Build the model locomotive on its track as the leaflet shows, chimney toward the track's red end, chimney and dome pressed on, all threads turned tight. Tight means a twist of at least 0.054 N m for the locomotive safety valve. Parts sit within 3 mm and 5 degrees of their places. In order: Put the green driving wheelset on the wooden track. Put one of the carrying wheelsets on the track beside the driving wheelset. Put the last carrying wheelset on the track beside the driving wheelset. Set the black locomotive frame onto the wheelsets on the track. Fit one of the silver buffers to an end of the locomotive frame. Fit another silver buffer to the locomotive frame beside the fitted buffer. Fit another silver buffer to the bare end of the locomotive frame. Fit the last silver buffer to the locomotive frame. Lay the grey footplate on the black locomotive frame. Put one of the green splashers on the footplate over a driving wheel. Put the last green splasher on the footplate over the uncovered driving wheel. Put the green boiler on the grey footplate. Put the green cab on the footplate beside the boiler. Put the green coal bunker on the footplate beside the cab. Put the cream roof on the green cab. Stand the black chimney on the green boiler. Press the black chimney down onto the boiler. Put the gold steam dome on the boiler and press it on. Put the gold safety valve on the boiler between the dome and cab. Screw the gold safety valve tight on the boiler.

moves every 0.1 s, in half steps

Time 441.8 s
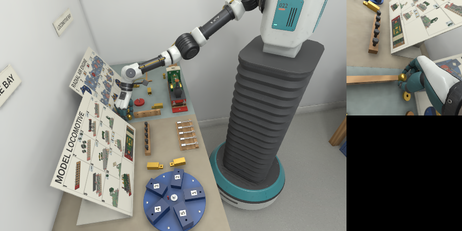C543 R429673441500600500461500408010t515530625i515567626m506543575r490540566l479539559e511602482

Rt500505499i500495499m500500499
Rt501517494i502484495m500500497r500501498l500500498
R504496501t503527488i504473489r500500497l501500497
Rt503530487i505471488m500500497
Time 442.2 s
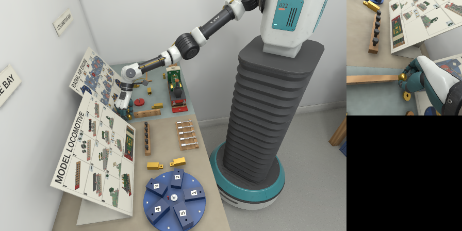C543 R429673441500600500461500408007t515532624i515565625m506544572r490540563l479539557e511602482

Rt503530487i505470487m500500497r500500497l501501497
Rt503529488m500500497r500500497
Rm500500497l500500498
Ri502470487m500500497r500500497l500500498
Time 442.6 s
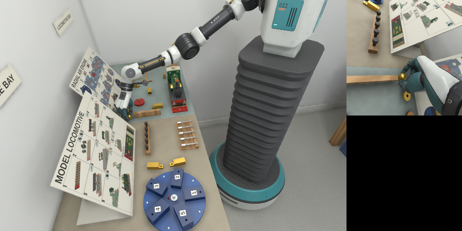C543 R429673441500600500461500408007t513532624i520565625m506544569r491540560l479540554e511602482

Rl501498500
Rt506528488
Rt506529488
hold
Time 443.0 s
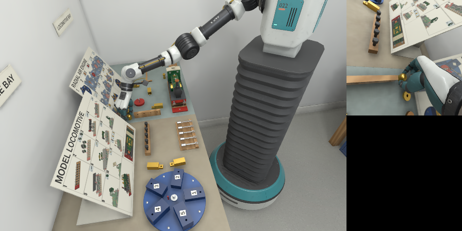C543 R429673441500600500461500408007t515532624i515565625m506544567r491540559l480538554e511602482

hold
Rt503530487
hold
hold
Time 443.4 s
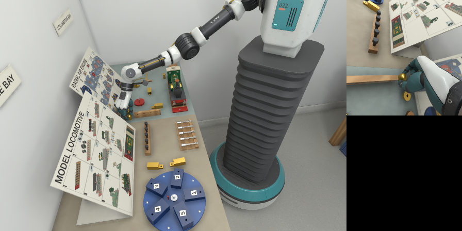C543 R429673441500600500461500408007t515532624i515565625m506544567r491540559l480538554e511602482

hold
hold
R504476501
R504460501
R506452502
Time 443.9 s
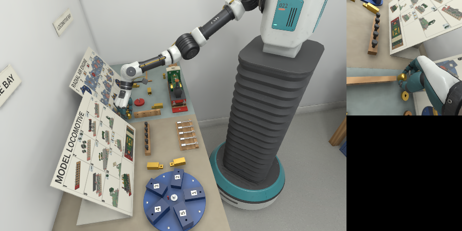C543 R429670441500600500461500408007t515532624i515565625m506544567r491540559l480538554e511603485

R507452501
R508438499500498500500
R508424499
R511428499500498500500
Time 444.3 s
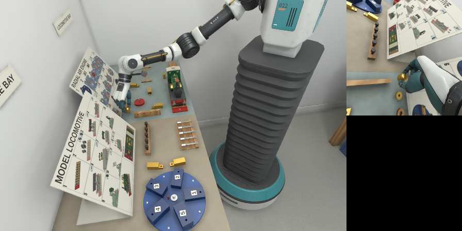C543 R430658441500600500461500408007t515532624i515565625m506544567r491540559l480538554e512605491

R511440499499498502500
R511450499
R510446497498496499500
R517436495498494499500
